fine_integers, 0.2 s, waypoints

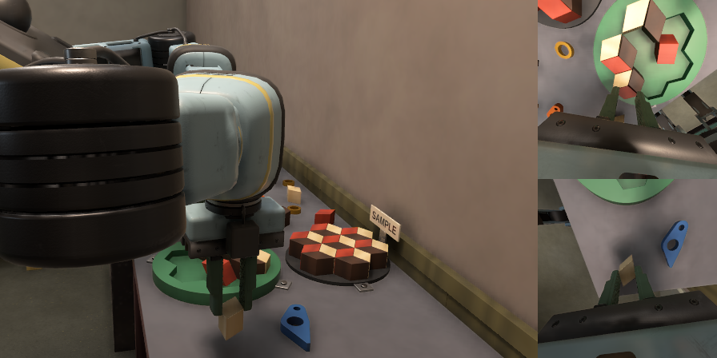R 388 -268 70, 1 0 -100, 100 8 1, 26. L 413 -3 71, 0 0 -100, -87 -50 0, 29. Base. Camera 245 -817 401, 30 91 -30, 95 -30 5
38753,-26828,6966,21308,23051,86,2613,41280,-345,7058,-27146,15730,-13,2913,0,0,0

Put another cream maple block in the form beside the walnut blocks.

39453,-23259,9373,20377,23889,29,2225,42246,4677,7560,-27330,15409,-5,4313,-4,4,1
